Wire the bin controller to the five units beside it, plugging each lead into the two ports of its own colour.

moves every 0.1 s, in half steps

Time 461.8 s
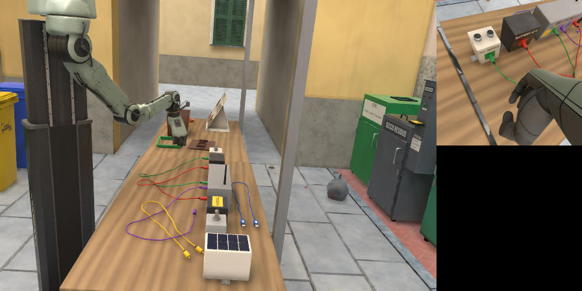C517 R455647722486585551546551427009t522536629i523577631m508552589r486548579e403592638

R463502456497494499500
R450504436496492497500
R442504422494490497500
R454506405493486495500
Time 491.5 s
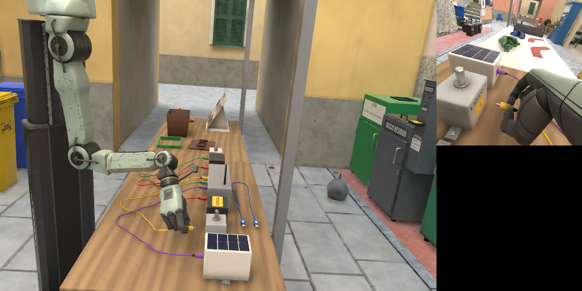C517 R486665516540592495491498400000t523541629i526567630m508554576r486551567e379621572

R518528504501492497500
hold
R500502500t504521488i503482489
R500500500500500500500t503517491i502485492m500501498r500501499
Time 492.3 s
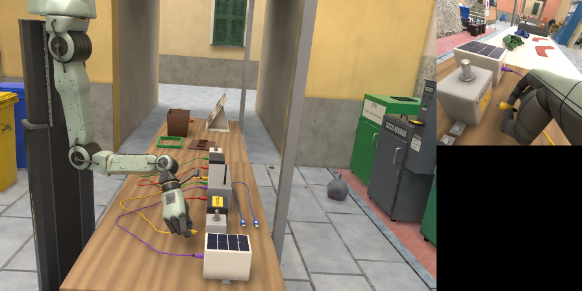C517 R488668516540591496493498400001t523541629i525568631m508555574r486553566e379621572

R520498499500498509500
R529498498501496511500
R527500499500496509500
R520500499
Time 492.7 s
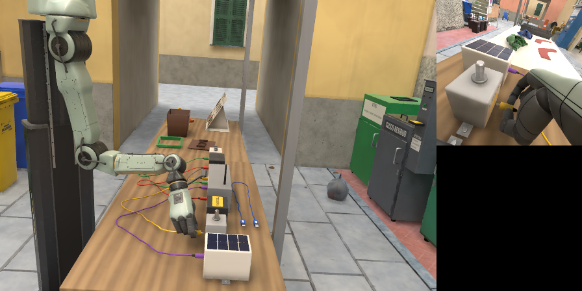C517 R493668516534594497495498400001t523541628i526568631m508554575r486552567e387620570

R512498498
R507498501
R507500501
R509500500t502513494i501489494
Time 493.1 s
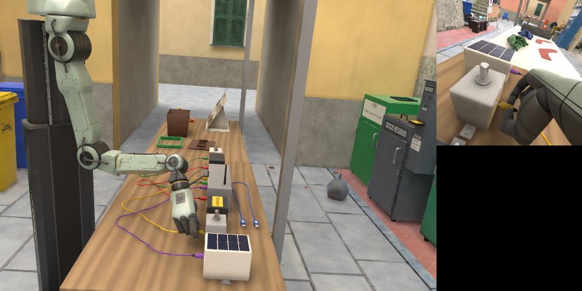C517 R494668516534594497495498400001t523541628i525568631m508554575r486552567e389619570

Rt503515492i502487492
Rt503517491i502485491
Rt504519490i503483490
Rt503521488i500480487
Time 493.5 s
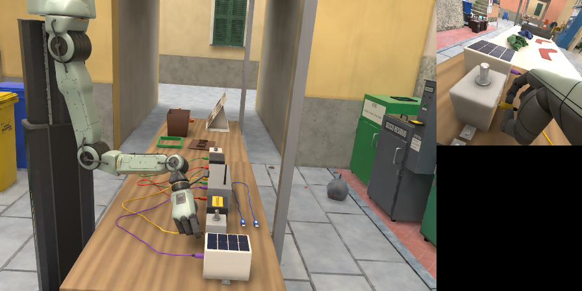C517 R495668516534594497495498400000t522542628i527568631m508554575r486552567e389619570

Rt504522487i499479485
Ri503480487
Rt506522487
R504500498t506524486i504479486
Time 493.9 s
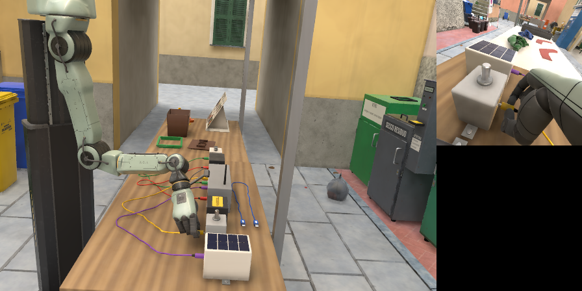C517 R495668516534594497495498400000t522542628i525567631m508554575r486552567e389619570

R508500498500502500500t506525485i505478485
R513500500500504500500t506526484
R518500500500504500500
R520500499500504500500
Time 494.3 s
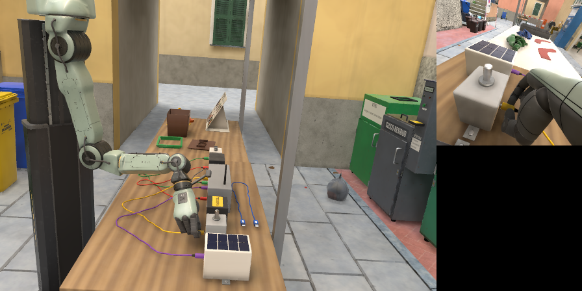C517 R496668516534594496493498400000t521542628i524568631m508554575r486552567e391619569

R522500499500504500500
R525500500
R520500499500502500500
Rt506524485i506476483
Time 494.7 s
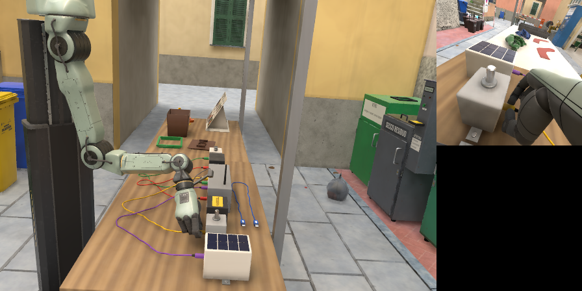C517 R497667516534594495491498400000t520542628i524568631m508554575r486552567e393618569

hold
hold
R506500499t503513494i503487493
R497498499t501500500i500499500
R493488499t500499500i499500500
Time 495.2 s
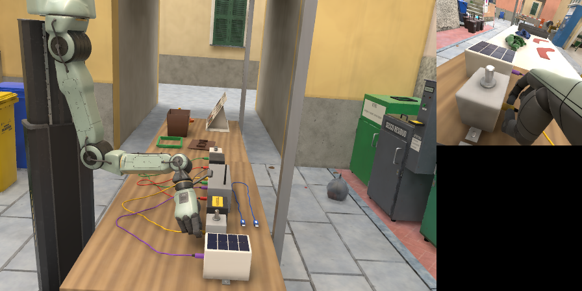C517 R497667516535594495491498400000t521541628i526568631m508554575r486552567e392619569

R488474499501498502500i499501500
R470452503501490502500t499499499i499501499
R450436504501478502500t500498500i499503500m500499502r500499502
R433434506499466503500t501495501i499507500m500499507r500497507
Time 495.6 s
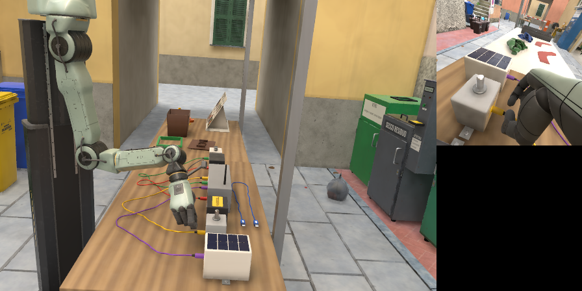C517 R492659517534594497497498400002t520540628i524569631m508554575r486552567e385620570

R423440509500458504500t502493501i499508500r500497508
R446442522502450504500t501496500m500500507r500498508
R486444537502444504500t501499500m500500507r500499506
R532460542501440506500m500500507
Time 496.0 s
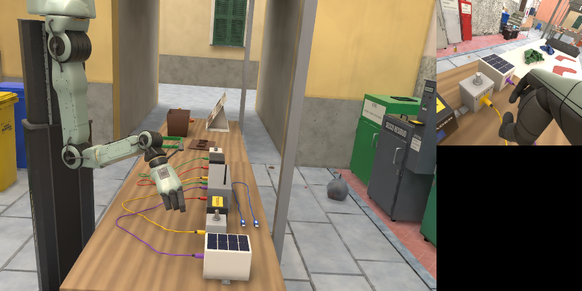C517 R479644522530595511536499407011t522534628i523578631m508553585r486549577e373621573

R571484539499438507500r500500502
R591498535498438505500
R593500534499438503500
R590500533499440503500
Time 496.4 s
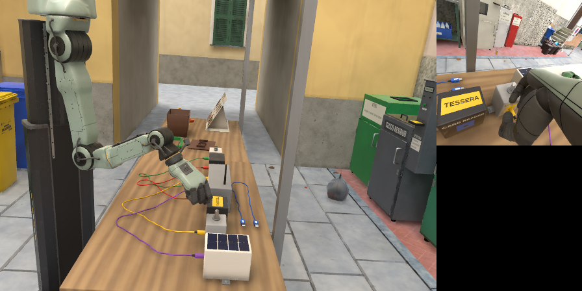C517 R494642530519596520571500429011t522535629i523578631m508553589r486549579e387619567

R590500533499440503500
R592500537499438503500
R595500538499438503500
R591500535498444501500
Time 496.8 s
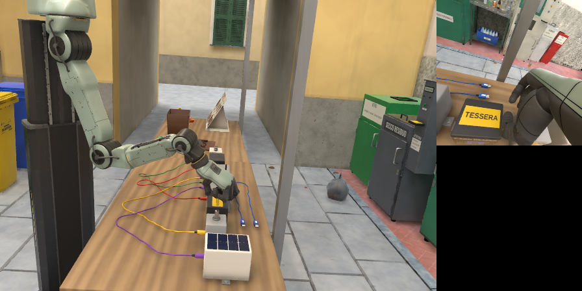C517 R516642539503597524597503475011t522535629i523578631m508553589r486549579e407613559

R586498533498452501500
R579500533498456501500
R567510528497462499500
R556522524497470499500
